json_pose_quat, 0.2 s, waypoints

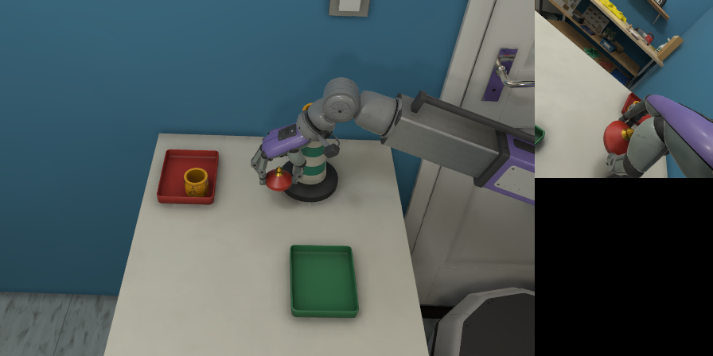R 759 -228 120, 0 0 -100, 97 -22 0, 51, tips 15 12 122, 24 78 123, 6 78 123, -8 28 66, -17 31 57. Camera 950 588 970, -14 -69 -71, -98 18 2
{"arm": {"position": [0.759, -0.228, 0.120], "rotation": [0.002, 0.782, 0.623, 0.001], "gripper": 0.051, "thumb": [0.015, 0.012, 0.122], "index": [0.024, 0.078, 0.123], "middle": [0.006, 0.078, 0.123], "ring": [-0.008, 0.028, 0.066], "little": [-0.017, 0.031, 0.057]}}

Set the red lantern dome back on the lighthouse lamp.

{"arm": {"position": [0.723, -0.262, 0.230], "rotation": [-0.001, 0.640, 0.768, -0.002], "gripper": 0.034, "thumb": [0.017, 0.041, 0.115], "index": [0.023, 0.064, 0.121], "middle": [0.006, 0.063, 0.119], "ring": [-0.008, 0.029, 0.064], "little": [-0.016, 0.031, 0.058]}}
